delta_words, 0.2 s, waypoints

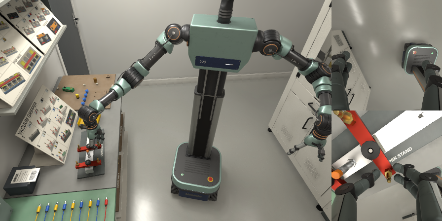R -370 953 787, 0 100 4, 30 -4 95, 24, tips 0 -21 146, 12 19 147, -12 21 147. L 721 908 685, 0 100 0, -98 0 19, 126, tips 0 75 145, 12 -74 147, -12 -74 147. Base. Camera 1046, 1 66 75, 100 -1 0

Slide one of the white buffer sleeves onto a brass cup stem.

R up 10 ccw 1 close 1t500499500i500500500m500499500 L right 0 tipaway 0 B500500500
